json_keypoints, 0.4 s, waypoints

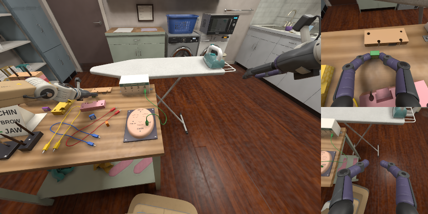R 478 -238 291, 69 18 -70, 25 -97 0, 26, tips 0 -22 146, 0 21 146. L 613 538 25, 75 16 -64, 21 -98 0, 16, tips 0 18 146, 0 -15 146. Base. Camera 113 13 460, 72 10 -69, 14 -99 0
{"right": {"points": [395.2, -259.4, 374.6, 472.6, -215.5, 290.8, 484.2, -260.2, 290.9], "thumb": [0.0, -21.7, 146.0], "index": [0.0, 21.1, 146.3]}, "left": {"points": [523.0, 518.7, 102.1, 617.1, 519.8, 25.4, 609.6, 555.4, 25.3], "thumb": [0.0, 17.8, 145.8], "index": [0.0, -15.1, 146.3]}, "base": [0.0, 0.0, 0.000]}

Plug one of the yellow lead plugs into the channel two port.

{"right": {"points": [394.8, -259.3, 373.9, 472.2, -215.5, 290.2, 483.8, -259.9, 290.2], "index": [0.0, 21.0, 146.3]}, "left": {"points": [523.7, 519.3, 101.0, 615.4, 527.7, 23.4, 611.2, 547.5, 23.3], "thumb": [0.0, 4.7, 141.1], "index": [0.0, 4.8, 138.1]}}
